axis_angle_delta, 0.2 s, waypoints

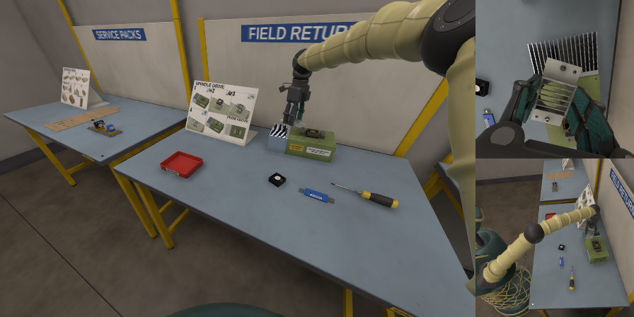R 907 1 169, 0 0 -100, 86 -51 0, 54. Base. Camera 133 26 476, 77 24 -59, 30 -95 0

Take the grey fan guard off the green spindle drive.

position: -1.0 5.0 -2.3; rotation: 0.03 0.00 -1.00 12.8; gripper: 4.4
base: 0.0 0.0 0.0
